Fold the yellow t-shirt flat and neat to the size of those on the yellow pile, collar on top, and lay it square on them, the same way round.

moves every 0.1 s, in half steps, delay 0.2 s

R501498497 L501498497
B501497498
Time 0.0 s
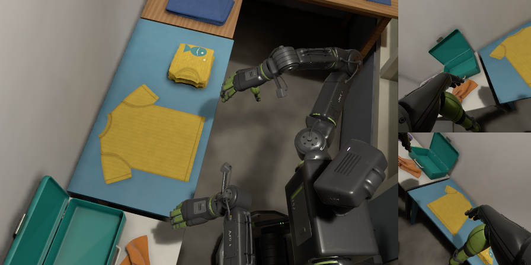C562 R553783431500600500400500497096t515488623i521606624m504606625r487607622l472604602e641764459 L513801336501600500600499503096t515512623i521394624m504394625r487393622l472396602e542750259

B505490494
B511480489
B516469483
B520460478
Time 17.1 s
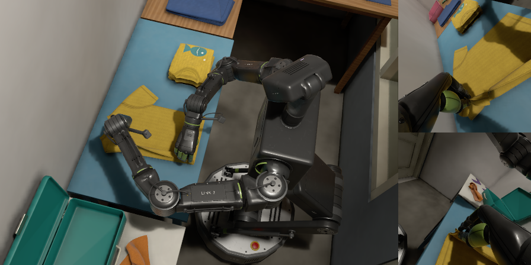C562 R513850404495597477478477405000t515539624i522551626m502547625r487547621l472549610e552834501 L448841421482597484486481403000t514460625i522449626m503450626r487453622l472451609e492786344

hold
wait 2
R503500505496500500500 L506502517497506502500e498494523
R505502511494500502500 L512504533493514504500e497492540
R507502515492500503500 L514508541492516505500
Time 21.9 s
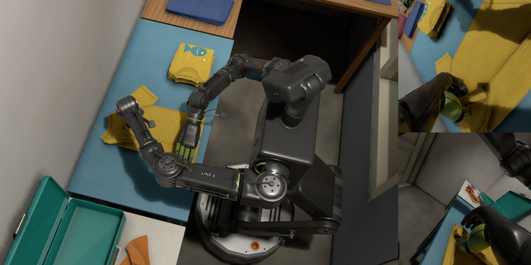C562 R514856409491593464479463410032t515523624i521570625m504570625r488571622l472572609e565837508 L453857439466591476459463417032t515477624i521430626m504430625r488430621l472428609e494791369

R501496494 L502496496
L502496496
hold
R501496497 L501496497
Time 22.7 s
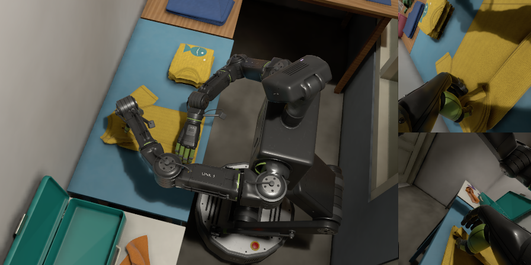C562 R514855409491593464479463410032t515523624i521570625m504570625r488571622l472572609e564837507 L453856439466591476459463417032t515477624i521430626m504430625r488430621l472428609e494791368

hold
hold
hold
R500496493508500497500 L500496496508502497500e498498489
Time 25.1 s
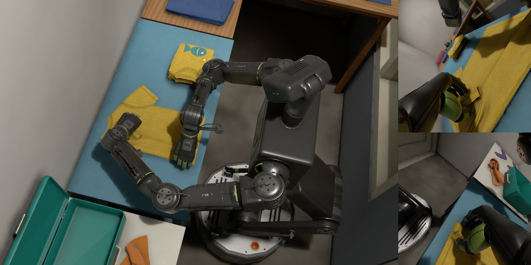C562 R515855409505598520477521405032t515523624i521570625m504570625r488571622l472572609e537826491 L455857438486595528445516418032t515476624i521430626m504430625r488430621l472428609e495807351

R506500517 L512498511
R506500517 L511498514e500494504
R506498517 L513498516
R507498519 L513496516
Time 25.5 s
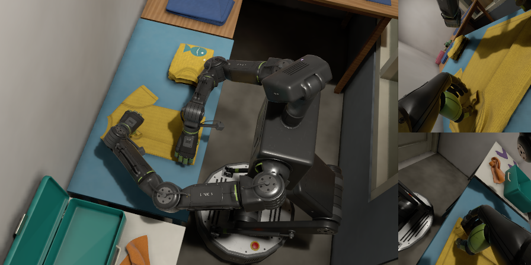C562 R515855412505598520477521405032t515523624i521570625m504570625r488571622l472572609e539826494 L457857440486595528445516418032t515476624i521430626m504430625r488430621l472428609e495807352

R506500520 L513498516
R506500520 L514498517
R506498520 L514498517
R506498517 L513498516
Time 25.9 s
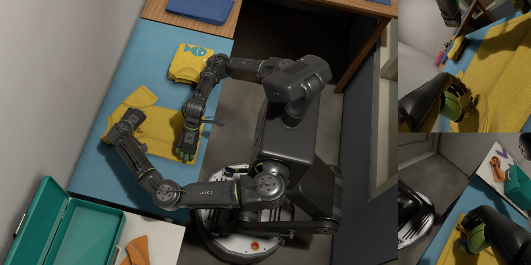C562 R516855417505598520477521405032t515523624i521570625m504570625r488571622l472572609e541825497 L459857443486595528445516418032t515476624i521430626m504430625r488430621l472428609e495806353

R506498517 L511498514
R506498517 L513498513
R506500517 L513498513
R506500517 L512498511
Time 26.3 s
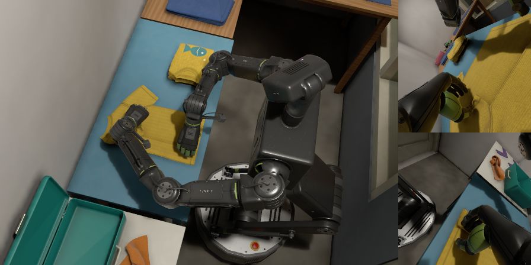C562 R517855421505598520477521405032t515523624i521570625m504570625r488571622l472572609e544825501 L462857447486595528445516418032t515476624i521430626m504430625r488430621l472428609e495807355

R505498516 L509496511
R504496514 L508494509500498500500
R504492514499500503500 L510492508499494498500
R504488514499502503500 L509488506498492497500
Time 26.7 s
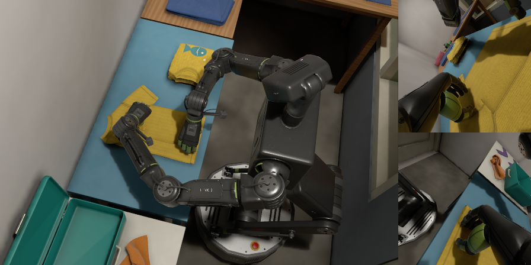C562 R518855425505598520477521405032t515523624i521570625m504570625r488571622l472572609e547824505 L464857450486595528445516418032t515476624i521430626m504430625r488430621l472428609e495807357

R503484512498502501500 L509484506498492497500
R503480512497502499500 L509478506496492498500
R503476512498502501500 L508474505496492498500
R503474512498502501500 L508472505498492497500e495478496
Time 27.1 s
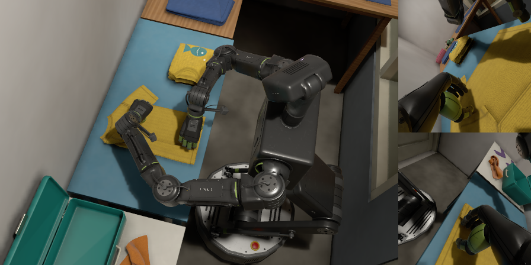C562 R519852428505598518476519405032t515523624i521570625m504570625r488571622l472572609e549823508 L466854452487596525451515414032t515476624i521430626m504430625r488430621l472428609e494805356

R502474511 L509474503498492497500
R502476511498502501500 L508474505497492499500
R504478509 L508476505497494499500
R502484506 L504484502499496498500
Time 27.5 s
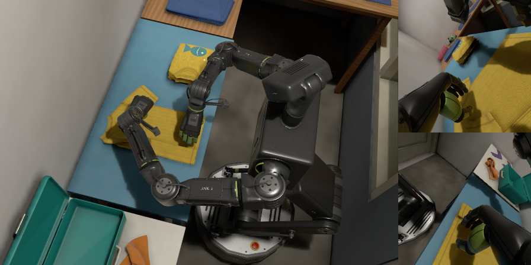C562 R519848430504598517475518405032t515523624i521570625m504570625r488571622l472572609e549821510 L467849453487597522456514411032t515476624i521430626m504430625r488430621l472428609e494801356

hold
L502498499
hold
R503498501 L503496498
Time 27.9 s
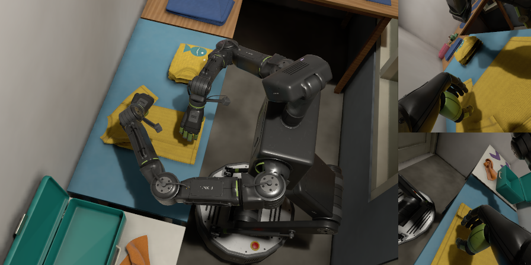C562 R519845432504598517474517405032t515523624i521570625m504570625r488571622l472572609e550819511 L467847453487597521458514410032t515476624i521430626m504430625r488430621l472428609e493799356

R505494511498502501500 L505494492
R506492525498504501500 L506492487499498498500
R509490532498506501500 L509490485
R508486538497506502500 L511488484497498499500
R507486541497506502500 L511488481496498498500
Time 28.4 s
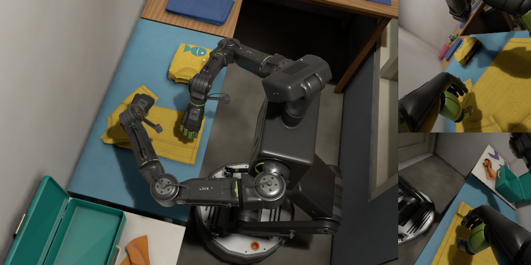C562 R519845434504599516473517405032t515523624i521570625m504570625r488571622l472572609e552819514 L468846452488597521459514410032t515476624i521430626m504430625r488430621l472428609e493799354

R505486544497506502500 L511488481498496497500
R505486549496508500500 L516490480498496497500
R502486551496508500500 L518488479496498498500
R500488552497508502500 L518488479496498498500
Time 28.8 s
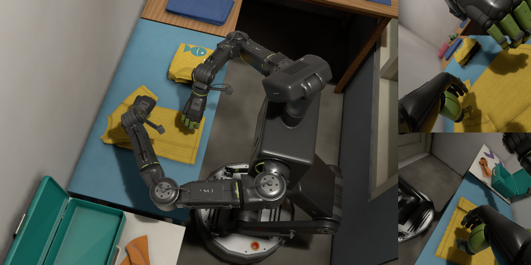C562 R521842443503599513468513406032t515523624i521570625m504570625r488571622l472572609e561816521 L470844449489598518461513409032t515476624i521430626m504430625r488430621l472428609e493797350

R497486554495508503500 L520490480496496498500
R495486555495510503500 L523490480496496498500e499482479
R493488555494510502500 L526490481497496495500
R489490550494510502500 L529492482497496495500
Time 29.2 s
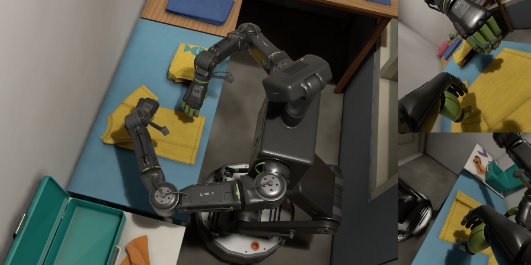C562 R520840455503600509462509408032t515523624i521570625m504570625r488571622l472572609e572811528 L474843444490598515463511408032t515476624i521430626m504430625r488430621l472428609e492795345

R485492547495512503500 L531494482495496496500
R481492544495512503500 L533494486495496496500
R479494537494510502500 L536496489495496496500
R474496529497510502500 L541498490495496496500
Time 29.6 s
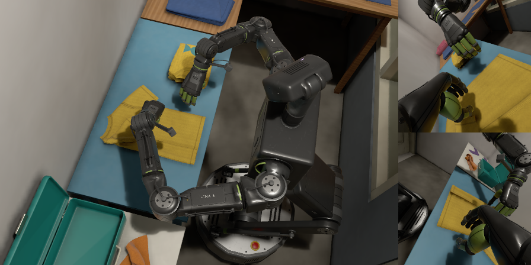C562 R517838466501600504454504411032t515523624i521570625m504570625r488571622l472572609e582807532 L480841441493599512467509406032t515476624i521430626m504430625r488430621l472428609e492792341

R467498523497512502500 L547500491496496498500
R458498523498512501500 L553502494496496498500e500484496
R449502524500510500500 L560506497495496496500
R440506522500508500500 L559506500495496496500
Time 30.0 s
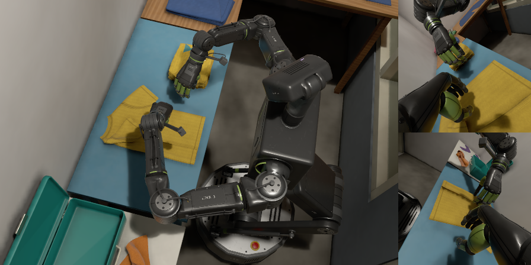C562 R511837473500600500447500415032t515523624i521570625m504570625r488571622l472572609e584806533 L489841439495599509470507405032t515476624i521430626m504430625r488430621l472428609e493790339

R434508523500510500500 L560508501495496496500
R431508523501510502500 L559508503495496496500
R434508519501510502500 L557508504495496496500
R438510519501510502500 L551508505496496498500
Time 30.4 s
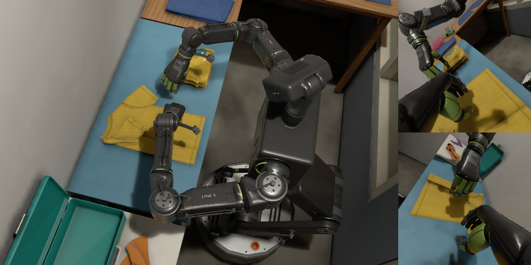C562 R498839479501600499441500419032t515523624i521570625m504570625r488571622l472572609e576809530 L501843439497600505473504404032t515476624i521430626m504430625r488430621l472428609e492787339

R443512515501508502500 L543510508496496498500e497490525
R453512512500506500500 L535510511496496498500e497494525
R460512509501506502500 L531510511
R466514506501506502500 L529512512
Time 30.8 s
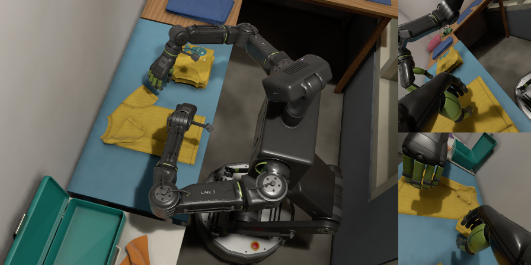C562 R484842483500600500436500423032t515523624i521570625m504570625r488571622l472572609e566812526 L512845441499600501476501403032t515476624i521430626m504430625r488430621l472428609e492786344

R468514502 L526512514
R471516500 L523512514
R473518498501502502500 L520514516
R476518499500504500500 L518514517
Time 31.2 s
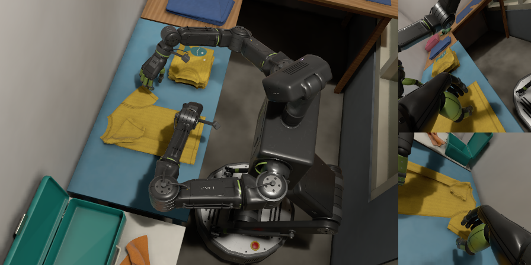C562 R475845485500600500433500426032t515523624i521570625m504570625r488571622l472572609e560813522 L518848444500600500477500403032t515476624i521430626m504430625r488430621l472428609e492787349

R479518497 L517514515
R483518496501502502500 L514514515
R485518495 L514512515
R487516494500502500500 L511510514
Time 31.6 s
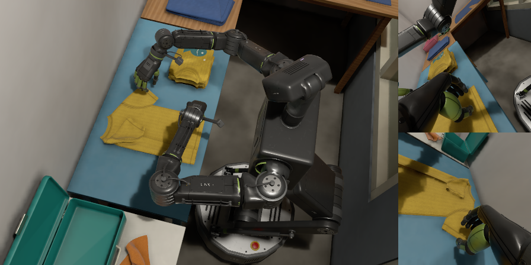C562 R469849485501600499432500427032t515523624i521570625m504570625r488571622l472572609e556815519 L522851448500600500477500403032t515476624i521430626m504430625r488430621l472428609e492790354

R488514493 L509510513
R491512494502502499500 L508510512
R494512494 L505508508
Re497496499 L503504505
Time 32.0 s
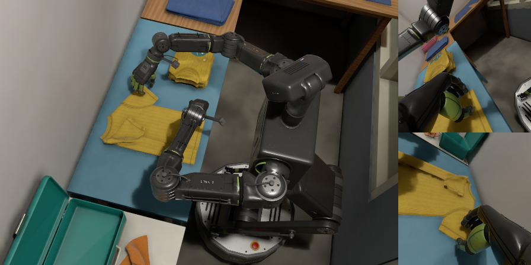C562 R466853484500600499431500428032t515523624i521570625m504570625r488571622l472572609e554816517 L524854451500600500477500403032t515476624i521430626m504430625r488430621l472428609e492792358

hold
hold
hold
R499500498 L501500497
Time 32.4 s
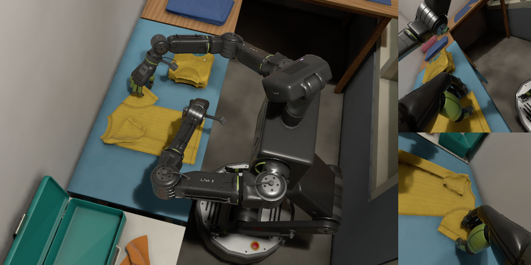C562 R465855484501600500430501428032t515523624i521570625m504570625r488571622l472572609e553816516 L525856453500600500477500403032t515476624i521430626m504430625r488430621l472428609e492793360

R498502497499500503500 L501502497502500499500
R498502494 L501506497
R498504494 L502506496
R498508494498500501500 L502506496
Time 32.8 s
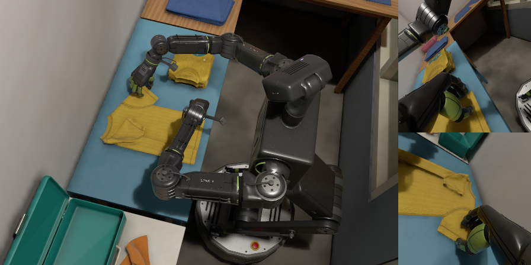C562 R465856484500600500430499428032t515523624i521570625m504570625r488571622l472572609e553816516 L525857453500600501477501403032t515476624i521430626m504430625r488430621l472428609e493794359

R500510496 L501508497502500499500
R501508497 L501508497
R501508497 L501506497503500501500
R501508497 L501506497
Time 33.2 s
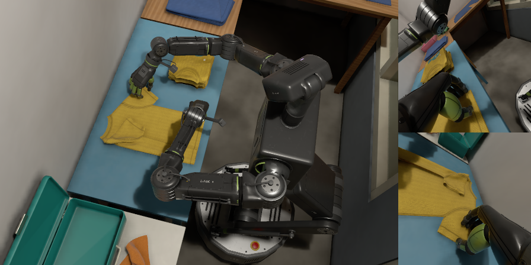C562 R464858483499600499430499428032t515523624i521570625m504570625r488571622l472572609e553817516 L525859453501600501477501403032t515476624i521430626m504430625r488430621l472428609e493795359

R502510499 L501504497
hold
Rt499501500
L500500500502500499500
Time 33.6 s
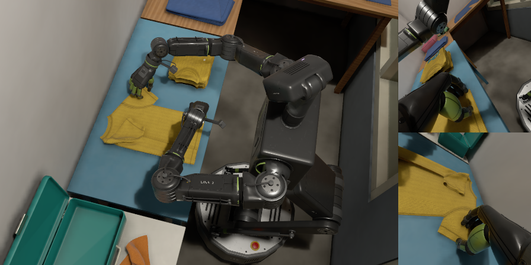C562 R464859483499600499430499428032t516523624i521570625m504570625r488571622l472572609e553818515 L525860452500600502477502403032t515476624i521430626m504430625r488430621l472428609e493797358

hold
Rt499502500 L501498497
Rt499505500i500495500m500495500r500494500l500495500 Lt500495500i500506500m500505500r500504500l500505500
R500506496 L500500496
R497504492i500495500m500495500r500494500l501495500 L498502494t500495500i500507500m500505500r500504500l500505500
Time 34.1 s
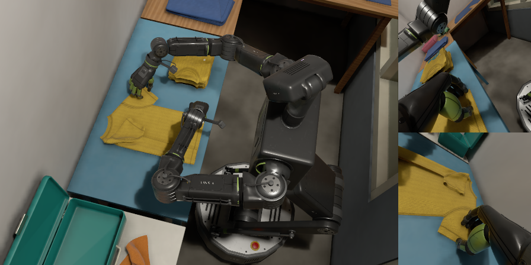C562 R464859483499600499430499428032t516523624i521570625m504570625r488571622l472572609e553818515 L525860452501600503477503403032t515476624i521430626m504430625r488430621l472428609e493797358

R496504491t500505500i500495500m500495500r500494500l501495500 L500502493t500496500i500507500m500505500r500504500l500505500
R496504491i500495500m500495500r500494500l500495500 L499502491t500496500i500507500m500505500r500504500l500505500
R495504492t500505500i500495500m500495500r500494500l500495500 L499502491t500496500i500507499m500505500r500504500l500505500
R495504492t500505500i500495500m500495500r500494500l500495500 L499502491t500496500i500507499m500505500r500505500l500504500
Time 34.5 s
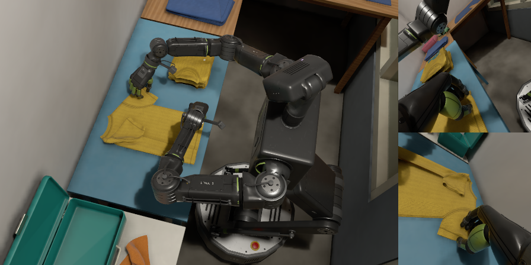C562 R463858482499600499430499428022t515527624i521563625m504564625r488563622l473566609e552818515 L524860452501600503477503403019t515471624i521438626m504436625r488435621l472434609e493797357

R496504491t500505500i500495500m500495500r500494500l500495500 L499502491t500496500i500506500m500505500r500505500l500505500
R496504491t500506500i500495500m500495500r500494500l500495500 L500500493t499496500i500505500m500505500r500505500l500505500
R496504491t500506500i500495500m500495500r500494499l500495500 L502500492t499496500i500506499m500505500r500505500l500505500
R496504491t500507500i500495500m500495500r500494499l500495500 L499502491t500496500i500507498m500506499r500505500l500505500
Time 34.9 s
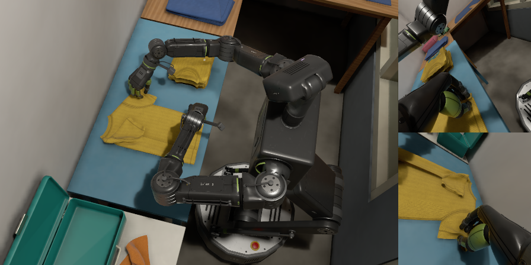C562 R462858481499600499430499428010t514531625i521556625m504556625r488554622l472558609e550818513 L524860450501600503477503403006t516465624i521446626m504443626r488442621l472441609e493797355

Rt501507499i500494499m500495500r500495500l500495500 Lt500495500m500506500r500505500l501505500
Rt501508500i500494499m500495500l500495500 Lt500494500m500506500r500505500l501505500
Rt501504499i500497499m500499500 Lt500497499i500502499m500501499r500506500l500504500
Rt502517494i499492497m500496498 Lt502484494i499510496m500505497l500503500
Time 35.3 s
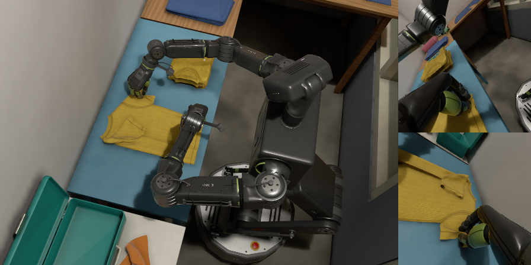C562 R461858480499600499430499428000t514536625i521551626m504551626r488548622l472552609e550817513 L524860450501600503477503403000t515464625i521449626m504449626r488448622l472448609e493797355

Rt504530487i498484493m500492496 Lt503471488i498516493m501509495
Rt505538481i497480490m501490494 Lt505463482i497521490m501511494
hold
Rt506536482i499479490 L502502496
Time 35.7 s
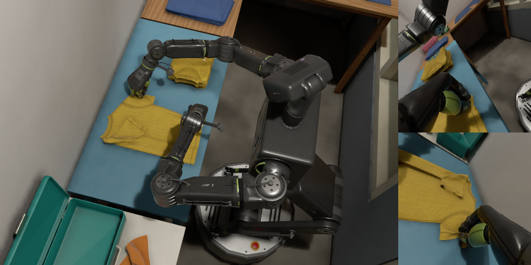C562 R461858480499600499430499428000t514538625i520551626m504550625r488547622l472549609e550818513 L524860449501600503477503403000t515462625i522449626m504450626r488453622l472451609e493797355

hold
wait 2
R502498496 L501498497
R501490494502498499500 L501494497e498490501
R501486494503496501500 L501492497
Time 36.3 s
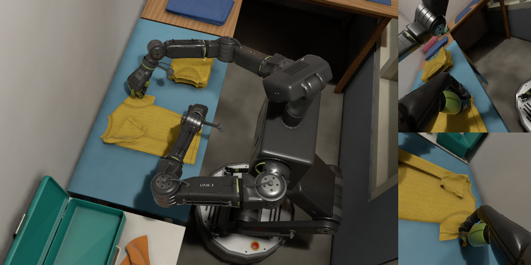C562 R461858480499600499430498428000t515540625i521550626m506551626r488547622l472549609e550818513 L524860449501600503477503403000t515461625i522449626m504450625r488453622l472451609e493797354

R500482493503496501500 L502492496503500501500
R500480493503494501500 L501492494504500500500
R500478488503492501500 L501492494
R499478487504492500500 L501490494503500498500
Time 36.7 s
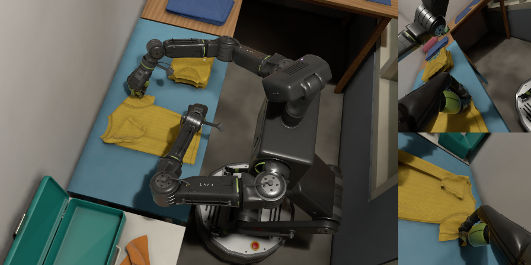C562 R461856479499600500432500427000t515540625i521550626m507551626r488547622l472549609e549817513 L524859449501600503477503403000t514459624i522452625m504449626r488453622l472451609e492795354

R500478486506492501500 L501488494504500500500
R498476482506490501500 L500490493504500500500
R499476479507488500500 L500490493506500498500
R495474474507488500500 L500488493506500498500
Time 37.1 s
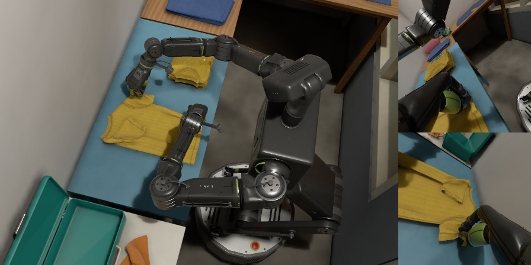C562 R460852477498600503436502423000t515540625i521550626m507551626r488547622l472549609e547815512 L524857448502600506477506403000t514459624i522452625m504449626r488453622l472451609e492795352

R496476472507486500500 L501488490506500498500
R495476470508484502500 L500490488506500498500
R497478466510484501500 L500492488508500497500
R495478463510482501500 L500492488509500499500
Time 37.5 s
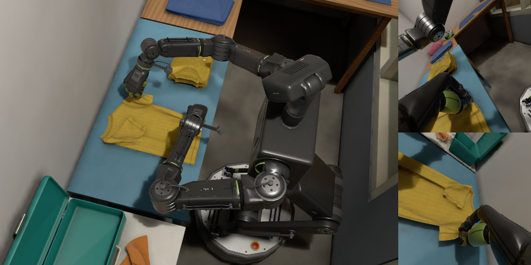C562 R459847472498600508444506417000t515540625i521550626m507551626r488547622l472549609e543812510 L523855447503599510477511403000t514459624i522452625m504449626r488453622l472451609e492796348

R496482460510482501500 L499492487509500499500
R494484461510482501500 L499492487508500497500t505468483
R496490460512480500500 L499492487508500497500
R495492458511480502500 L499494487509500499500
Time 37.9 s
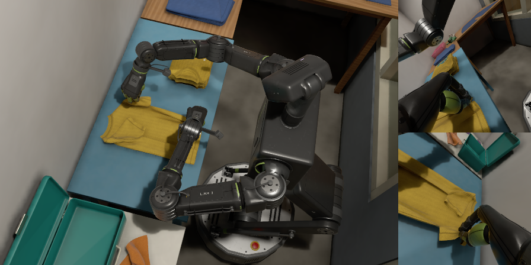C562 R458843465495599515455512411000t515540624i521550626m507551626r488547622l472549609e537809505 L523854445504599516477517404000t514459624i522452625m504449626r488453622l472451609e493797343

R495496458511480502500 L499498487509500499500
R493500459510480501500 L500500488508500497500
R494504461510482501500 L500500488508500497500
R496508464510482501500 L500502488509500499500
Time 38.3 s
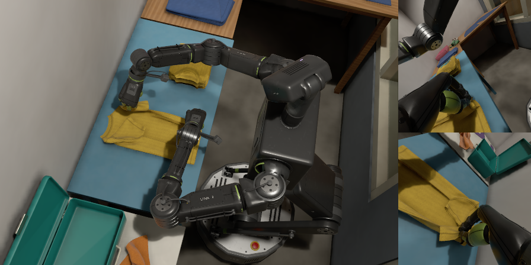C562 R456842457491597523469519407000t515540624i521550626m507551626r488547622l472549609e532806499 L522853443505597523478523405000t514458624i522452625m504449626r488453622l472451609e494798338

R497508466510484501500 L500504488509500499500
R497512469510484501500 L501504490506500498500
R497514473508486502500 L500504493506500498500
R499516477507486500500 L500504493506500498500
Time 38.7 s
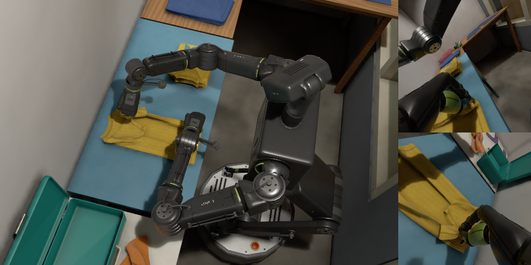C562 R455844449488595529481526405000t515541624i521550626m507551626r488547622l472549609e528805492 L522853441507596529478529407000t514458624i522452625m504449626r488453622l472451609e495800333

R500516481506488501500 L501506494506500498500m501512494
R499516484506490501500 L501506494
R500516486506490501500 L500506496503500498500
R502516489506492501500 L501504497
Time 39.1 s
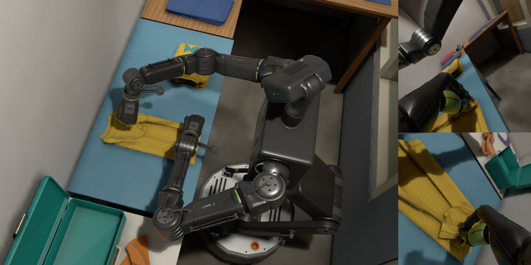C562 R454847444484593533491532406000t515541624i521550626m507551626r488547622l472549609e525805487 L521855439508594533478534408000t514458624i522452625m503449626r488453622l472451609e497802329

R502514492503494501500 L502504499503500501500
R500512493503494501500 L503504498503500501500
R501510494503494501500 L502504499
R502508496503496501500 L502502499502500499500
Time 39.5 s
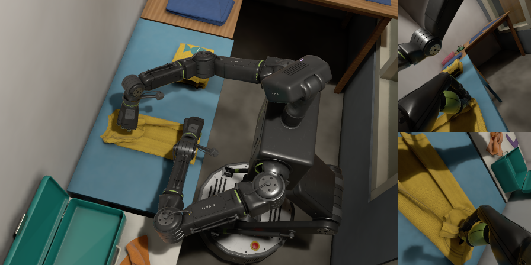C562 R453851442482592535496535406000t515541624i521550626m507551626r488547622l472549609e524806484 L521856439508593535479536409000t514458624i522452625m502449626r488453622l472451609e497802328

R502506499 L502502499
R502502499500498500500
L503500501
R503498501
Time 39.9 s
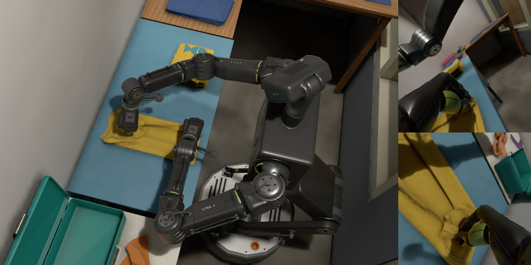C562 R453854441480591536499537407000t515541624i521550626m507551626r488547622l472549609e524807483 L521857438509593536479537410000t514458624i522452625m502449626r488453622l472451609e497803328

R503498501
hold
hold
R503498501
L504498502
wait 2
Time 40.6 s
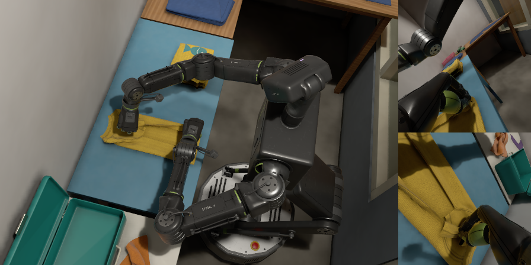C562 R453854441480591536500537407000t515541624i521550626m507551626r488547622l472549609e524807483 L521857438509593536479537410000t514458624i522452625m502449626r488453622l472451609e497803328

L503500501
hold
Rt504529485i498483492m498491495r500502500l500502500 Lt505473486i497515493m502509495r500498500l500498500
R501496502t502511494i500501499m498502498r500507500l499508501 Lt503490495i499500499m501498498r499489501l498491501
Rt500489500i500514501m498514500r499517501l499518501 Lt501512501i499484501m501489499r500485501l499481501
R503496501t500480501i499519501m500519501r500519500l500519500 Lt501522502i499479501m501485499r500482501l500482500
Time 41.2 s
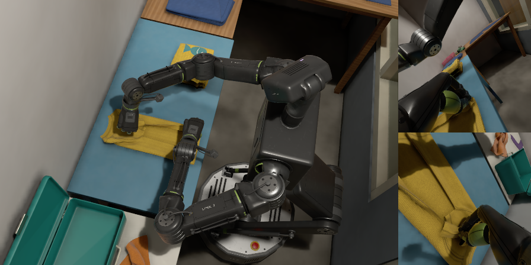C562 R453854441480591536500537407000t515541624i521550626m505551626r488548622l472551609e524807483 L521857439509593536479537410000t514456623i522452625m502448626r488452622l472450609e497803328

Rt501477501i499517499m500517500 Lt501523502i500485501m502486500r501489499
Rt500488501m500508500r501508499l501508499 Lt500512501i500491500m501491501r500492499l501493499
Rt500497500i500504499r500506500
Rr500504500 Lm500499500r500497500
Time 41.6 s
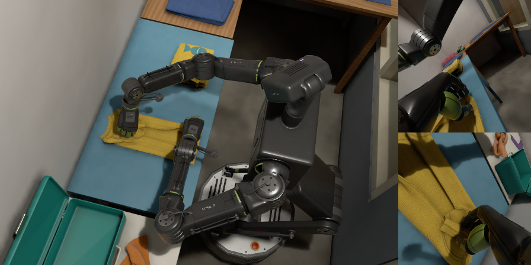C562 R453853441480591536500537407033t515522624i521569626m504571625r488567622l472570610e524807483 L521857439509593536479537410028t515476624i521433626m504432625r488433622l472431609e497803328

Lt500499500
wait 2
L502496499
R503496501
hold
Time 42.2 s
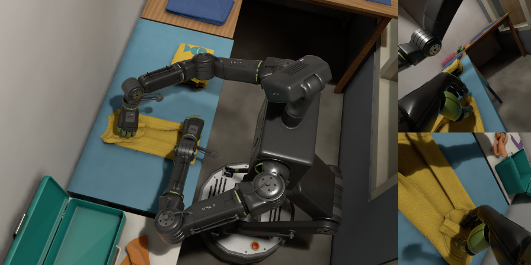C562 R453854441480591536500537407035t515522624i521572625m504572625r488572622l472574609e524807483 L521857439509593536479537410031t515476625i521430626m504430625r488429622l472428609e497803328

R502494499
L502496499
R503494501
Re497490502
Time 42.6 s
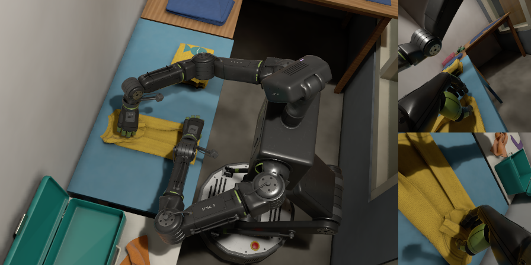C562 R453853441480591536500537407035t515522624i521572625m504572625r488572622l472574609e524807483 L521857438509593536479537410031t515476625i521430626m504430625r488429622l472428609e497803328

R501494502 L503496501
hold
hold
L502496499
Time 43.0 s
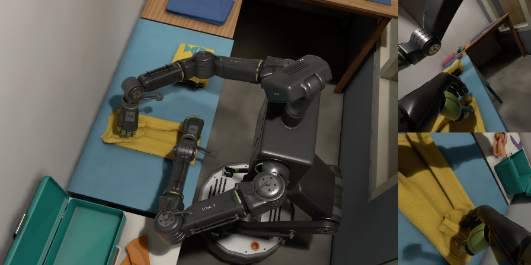C562 R453852441480591536500537407035t515522624i521572625m504572625r488572622l472574609e524805484 L521856438509593536479537410031t515476625i521430626m504430625r488429622l472428609e497803328

R502496499
hold
hold
R503498501
hold
